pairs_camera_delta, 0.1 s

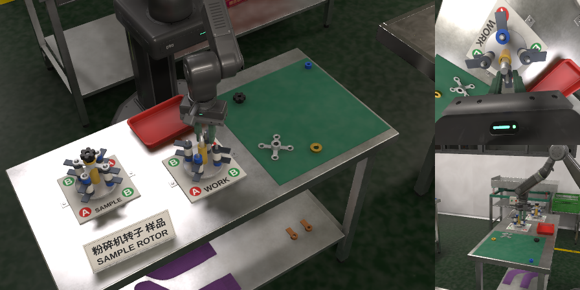R -31 -20 1396, 4 68 73, -97 -16 19, 22. Base. Camera 1802, -3 -68 -73

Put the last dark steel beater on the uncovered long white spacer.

position x=-1 y=+0 z=+1 grip=+13 | base forward=+0 left=+0 turn_left=+0.0
